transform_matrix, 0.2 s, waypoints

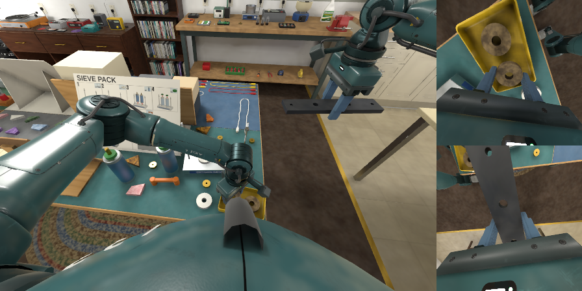R 507 -246 1104, 0 -1 -100, 99 11 0, 47. L 361 -16 838, 0 1 -100, -73 69 1, 53. Base. Head 6 49. Camera 107 8 1379, 66 7 -75, 10 -99 0
right matrix: -0.112 0.994 0.003 0.507 0.994 0.112 -0.006 -0.246 -0.007 0.003 -1.000 1.104; gripper: 0.047
left matrix: -0.686 -0.727 0.002 0.361 -0.727 0.686 0.010 -0.016 -0.008 0.005 -1.000 0.838; gripper: 0.053
base: 0.000 0.000 0.000
head: 0.101 0.852

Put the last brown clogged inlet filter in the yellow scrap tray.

right matrix: -0.112 0.994 0.004 0.507 0.994 0.112 -0.006 -0.246 -0.007 0.003 -1.000 1.105; gripper: 0.036
left matrix: -0.686 -0.728 0.004 0.361 -0.728 0.686 0.008 -0.016 -0.008 0.003 -1.000 0.822; gripper: 0.042
